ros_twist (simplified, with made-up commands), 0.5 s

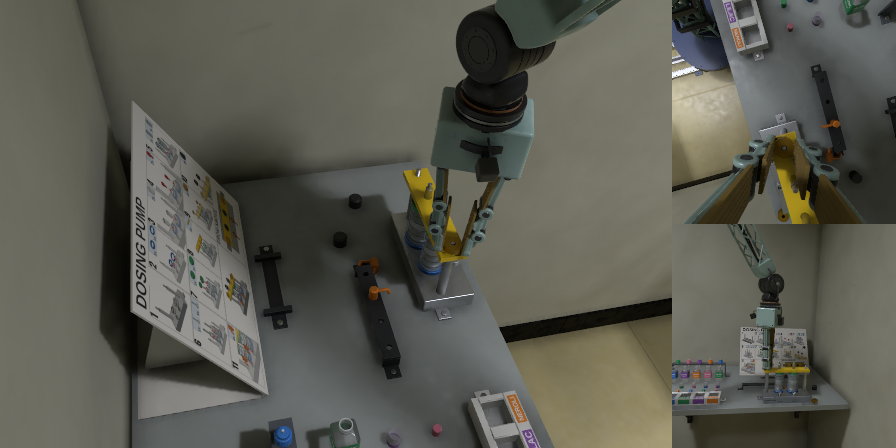R 311 -635 168, 0 0 -100, 91 -41 0, 29. Base. Camera 658 -42 885, -18 -66 -73, -98 22 4

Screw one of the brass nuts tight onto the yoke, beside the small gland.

twist: {linear: {x: -0.001, y: 0.000, z: -0.002}, angular: {x: 0.00, y: 0.00, z: 0.00}}
gripper: {position: 0.044}
cmd_vel: {linear: {x: 0.000, y: 0.000}, angular: {z: 0.000}}
